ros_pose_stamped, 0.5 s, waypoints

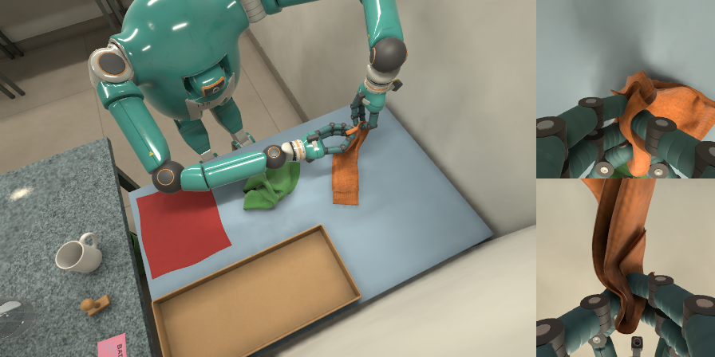R 568 221 154, 34 94 0, -94 34 -7, 1, tips 0 -9 147, 12 7 148, -12 12 148. L 567 265 178, -1 1 -100, 95 -30 -1, 0, tips 0 12 145, 12 -6 147, -12 -5 146. Base. Camera 826 -230 833, -39 23 -89, 60 80 -5
right_pose: {position: {x: 0.5678, y: 0.2211, z: 0.1545}, orientation: {x: -0.428, y: 0.564, z: 0.386, w: 0.592}}
right_gripper: {position: 0.0012}
right_thumb: {thumb_x: 0.0000, thumb_y: -0.0088, thumb_z: 0.1466}
right_index: {index_x: 0.0115, index_y: 0.0073, index_z: 0.1482}
right_middle: {middle_x: -0.0115, middle_y: 0.0118, middle_z: 0.1478}
left_pose: {position: {x: 0.5669, y: 0.2651, z: 0.1783}, orientation: {x: -0.806, y: -0.593, z: 0.000, w: 0.007}}
left_gripper: {position: 0.0000}
left_thumb: {thumb_x: 0.0000, thumb_y: 0.0118, thumb_z: 0.1454}
left_index: {index_x: 0.0115, index_y: -0.0057, index_z: 0.1465}
left_middle: {middle_x: -0.0115, middle_y: -0.0050, middle_z: 0.1462}
base: {forward: 0.0000, left: 0.0000, turn_left: 0.000}

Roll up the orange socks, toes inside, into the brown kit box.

right_pose: {position: {x: 0.5681, y: 0.2209, z: 0.1541}, orientation: {x: -0.428, y: 0.564, z: 0.385, w: 0.592}}
right_gripper: {position: 0.0000}
right_thumb: {thumb_x: 0.0000, thumb_y: 0.0122, thumb_z: 0.1357}
right_index: {index_x: 0.0115, index_y: -0.0106, index_z: 0.1398}
right_middle: {middle_x: -0.0115, middle_y: -0.0052, middle_z: 0.1405}
left_pose: {position: {x: 0.5667, y: 0.2652, z: 0.1784}, orientation: {x: -0.806, y: -0.593, z: 0.000, w: 0.007}}
left_gripper: {position: 0.0335}
left_thumb: {thumb_x: 0.0000, thumb_y: 0.0269, thumb_z: 0.1449}
left_index: {index_x: 0.0115, index_y: -0.0246, index_z: 0.1471}
left_middle: {middle_x: -0.0115, middle_y: -0.0239, middle_z: 0.1459}
base: {forward: 0.0001, left: 0.0002, turn_left: 0.000}
